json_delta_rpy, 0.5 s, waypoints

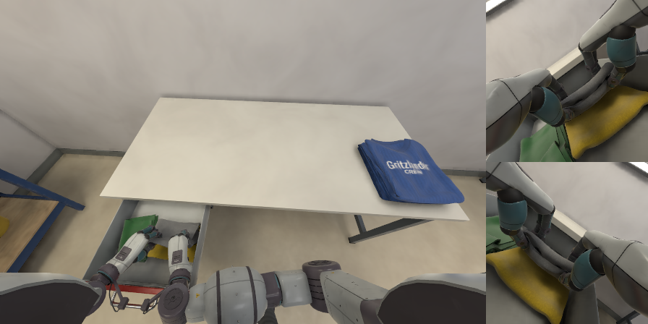R 274 248 732, 41 8 -91, 89 17 42, 5, tips 24 40 153, 27 67 154, 9 64 156. L 281 374 731, 40 -13 -91, -86 28 -42, 6, tips 23 -46 153, 30 -73 154, 6 -71 155. Base. Head 0 55. Camera 154 0 1489, 57 0 -82, 0 -100 0

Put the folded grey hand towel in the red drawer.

{"right": {"position": {"x": -27.6, "y": 1.0, "z": -23.7}, "rotation": {"roll": -0.8, "pitch": 2.6, "yaw": 0.0}, "grip": 0.00, "thumb": {"thumb_x": 1.9, "thumb_y": 37.6, "thumb_z": -15.6}, "index": {"index_x": 2.3, "index_y": -21.3, "index_z": -10.0}, "middle": {"middle_x": -2.4, "middle_y": -14.1, "middle_z": -7.8}}, "left": {"position": {"x": -27.7, "y": 1.0, "z": -24.4}, "rotation": {"roll": 0.8, "pitch": 2.7, "yaw": 0.0}, "grip": 0.00, "thumb": {"thumb_x": 3.3, "thumb_y": -34.3, "thumb_z": -15.3}, "index": {"index_x": -1.2, "index_y": 21.4, "index_z": -9.0}, "middle": {"middle_x": 0.8, "middle_y": 13.3, "middle_z": -6.1}}, "base": {"forward": 0.0, "left": 0.2, "turn_left": 0.0}}
